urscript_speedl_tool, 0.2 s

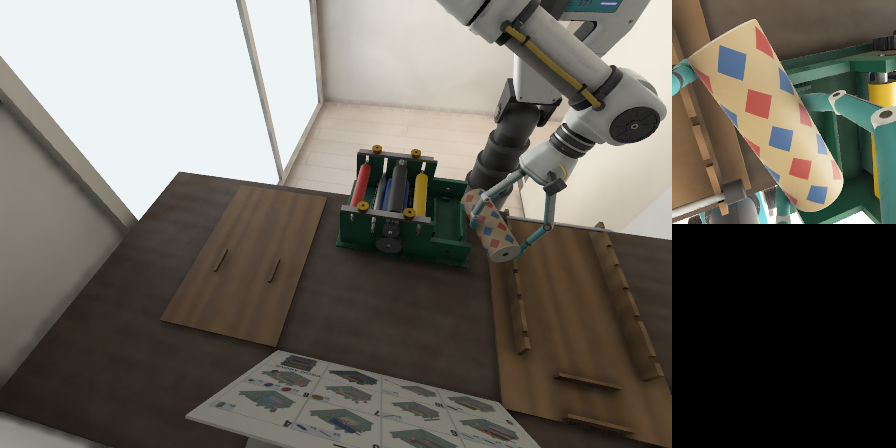R 302 525 416, -35 94 -5, -57 -17 80, 114, tips 0 -83 200, 19 12 202, -74 41 199. Base. Camera 644, -3 77 63, 100 4 0

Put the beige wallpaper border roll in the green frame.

speedl(in_tool([-0.044, 0.224, 0.027, -0.23, -0.08, 0.78]), a=5)
rq_move(111)
set_thumb([0.000, 0.000, 0.000])
set_index([0.000, 0.000, 0.000])
set_middle([0.000, 0.000, 0.000])
set_base([0.000, 0.000, 0.00])
